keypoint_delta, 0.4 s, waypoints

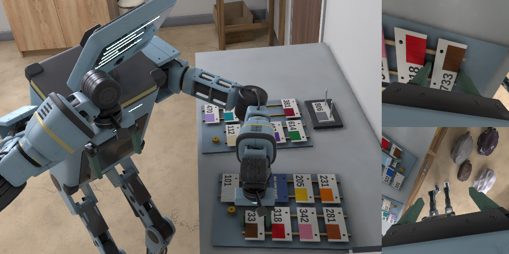R -244 725 861, 0 100 0, -72 0 -70, 110. L 96 1065 939, 0 100 0, -99 0 10, 66. Base. Camera 1088, -5 59 80, 100 9 0

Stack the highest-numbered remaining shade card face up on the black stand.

R500500500 L500500500519500498481500502
